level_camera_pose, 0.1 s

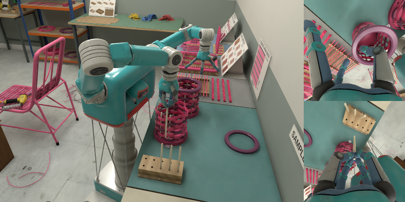R 76 549 824, 0 100 0, -83 0 55, 1, tips 0 -8 122, 8 0 122, 0 7 123, -7 0 123. L 309 599 1272, 0 100 -1, -21 -1 -98, 39, tips 0 26 123, 95 0 110, 0 -26 123, -95 0 109. Base. Camera 880, 1 54 84, 100 -2 0
R519637456500600500417500555001t500500500i500500500m500500500r500500500 L577650568500600499479499402039t500500500i500500500m500500500r500500500 B500500500

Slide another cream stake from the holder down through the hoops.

R526631466500600500417500555000t500519486i472500476m500471477r529500476 L577650568500600499479499402040t500501500i502500498r498500498
